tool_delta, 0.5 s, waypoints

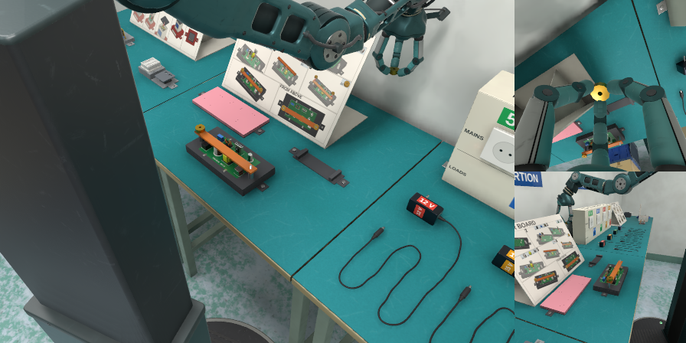R 317 541 883, 1 100 1, -28 1 -96, 21, tips 0 -19 152, 16 9 151, -16 9 151. Base. Camera 754, -1 71 71, 100 2 0

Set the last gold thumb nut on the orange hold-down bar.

R469549516531519495484t500512494i489491493m511490494 B500500500
